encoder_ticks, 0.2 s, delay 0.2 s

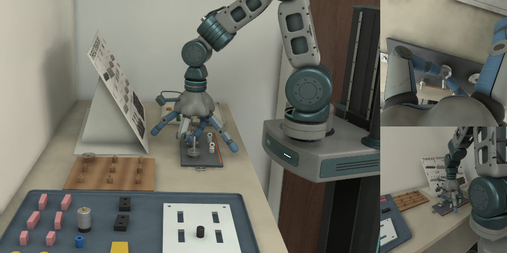R joints -53 89 10 129 0 41 100, 399 -42 14, 0 0 -100, -72 -69 0, 22, tips 0 -21 127, 123 0 138, 0 20 127, -124 0 138. Torso joints 545. Base. Camera 872 1170 504, -34 -89 -32, -94 34 4
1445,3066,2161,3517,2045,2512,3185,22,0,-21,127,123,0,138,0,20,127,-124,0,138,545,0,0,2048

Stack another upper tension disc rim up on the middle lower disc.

1445,3066,2160,3517,2045,2512,3186,23,0,-22,127,123,0,138,0,21,127,-124,0,138,544,0,0,2048
